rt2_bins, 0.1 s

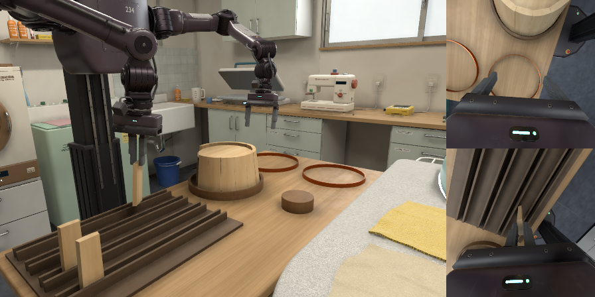R 401 -203 171, -10 -5 -99, -88 -47 11, 11. L 450 357 171, 0 -21 -98, -100 -4 0, 100. Base. Camera 1026 -700 401, -56 79 -26, 82 57 -3

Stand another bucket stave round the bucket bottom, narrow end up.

0 128 151 127 128 128 144 255 128 128 128 128 128 128 22 128 128 128
